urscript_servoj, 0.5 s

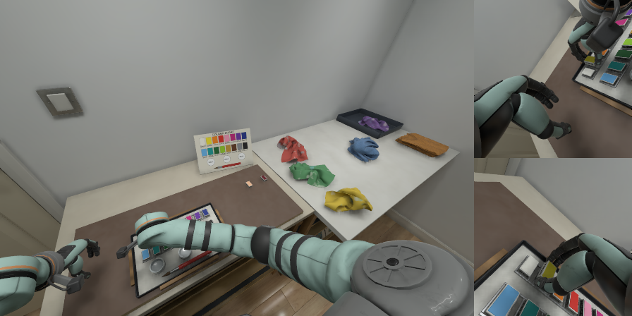R joints 44 8 -48 86 28 -91 91, 510 46 52, 8 13 -99, 100 0 8, 26, tips 12 20 104, 17 58 105, 4 59 105. L joints 33 52 -37 124 62 -91 72, 447 181 120, 0 0 -100, -96 26 0, 37, tips 13 -14 105, 18 -64 105, 3 -64 106. Torso joints 286. Base. Camera 113 -42 627, 67 -41 -62, -49 -87 4
servoj([0.7599, 0.1431, -0.8421, 1.5078, 0.4962, -1.5902, 1.5952]) # right
rq_move(171) # right
set_thumb([0.012, 0.020, 0.104]) # right
set_index([0.017, 0.058, 0.105]) # right
set_middle([0.004, 0.059, 0.105]) # right
servoj([0.5816, 0.9136, -0.6513, 2.1645, 1.0756, -1.5863, 1.2638]) # left
rq_move(137) # left
set_thumb([0.013, -0.014, 0.105]) # left
set_index([0.018, -0.064, 0.105]) # left
set_middle([0.003, -0.064, 0.106]) # left
set_torso([0.286])
set_base([0.000, 0.000, 0.0000])

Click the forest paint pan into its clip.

servoj([0.7544, 0.1547, -0.8662, 1.4945, 0.4827, -1.5639, 1.6145]) # right
rq_move(219) # right
set_thumb([0.014, 0.032, 0.101]) # right
set_index([0.018, 0.051, 0.103]) # right
set_middle([0.004, 0.056, 0.104]) # right
servoj([0.5810, 0.9115, -0.6529, 2.1628, 1.0729, -1.5856, 1.2634]) # left
rq_move(138) # left
set_thumb([0.013, -0.015, 0.104]) # left
set_middle([0.003, -0.063, 0.105]) # left
set_base([0.000, 0.000, -0.0004])
